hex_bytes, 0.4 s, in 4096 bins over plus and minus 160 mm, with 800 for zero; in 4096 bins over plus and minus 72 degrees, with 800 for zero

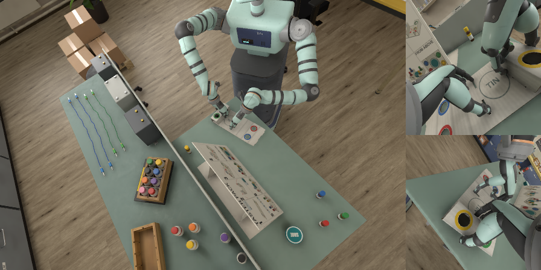R -99 1069 677, -18 97 15, 69 24 -68, 31, tips 12 9 104, 12 69 105, 5 38 53. L -27 1078 607, -17 98 13, 65 1 76, 44, tips 14 -1 104, 13 -78 105, 5 -36 62. Base. Camera 1092, -17 88 45, 98 19 0

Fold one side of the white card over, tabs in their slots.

8068217E6800800800CD48058237F58007E07F57FA8077F38008008008008008007508008008007FB7ED805800800800800800800
